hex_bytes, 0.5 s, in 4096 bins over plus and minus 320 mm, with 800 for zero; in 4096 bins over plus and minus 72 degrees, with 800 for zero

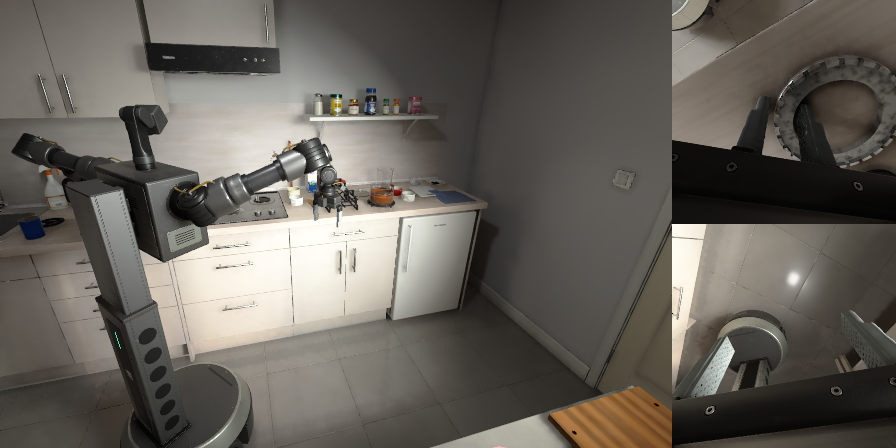R -31 541 1280, 0 100 0, 82 0 -57, 110. L -1166 694 1467, 0 100 -1, -91 1 41, 29. Base. Camera 1618, 0 40 92, 100 -1 0

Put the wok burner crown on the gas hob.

8008008008008008000008018017B9800800800FFF800800800
